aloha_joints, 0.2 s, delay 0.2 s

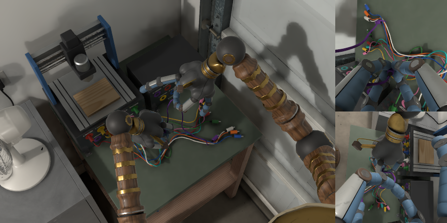R joints 48 48 -48 108 68 -102 73, 724 -225 1175, 27 50 -82, 81 -59 -9, 0, tips 0 -4 162, 115 0 177, 0 13 161, -116 0 177. L joints -16 40 -11 69 38 -92 -1, 746 -192 963, -3 -57 -82, -84 45 -29, 8, tips 0 13 178, 12 0 178, 0 -14 178, -15 0 179. Torso joints 451. Base. Camera 157 167 2301, 42 -27 -87, -58 -81 -3
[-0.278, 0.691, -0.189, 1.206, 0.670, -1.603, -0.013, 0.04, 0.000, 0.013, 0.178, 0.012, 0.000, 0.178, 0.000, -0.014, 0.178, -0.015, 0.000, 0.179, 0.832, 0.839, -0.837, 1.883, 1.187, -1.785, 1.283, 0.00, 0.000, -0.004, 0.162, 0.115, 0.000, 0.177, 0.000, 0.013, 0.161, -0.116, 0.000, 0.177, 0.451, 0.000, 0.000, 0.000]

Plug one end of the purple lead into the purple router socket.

[-0.271, 0.698, -0.215, 1.219, 0.644, -1.619, -0.039, 0.00, 0.000, -0.007, 0.165, -0.018, -0.001, 0.157, 0.000, 0.015, 0.158, 0.016, 0.000, 0.157, 0.835, 0.831, -0.840, 1.883, 1.180, -1.782, 1.277, 0.09, 0.000, -0.020, 0.162, 0.137, 0.000, 0.165, 0.000, 0.022, 0.162, -0.136, 0.000, 0.165, 0.451, 0.000, 0.000, 0.000]
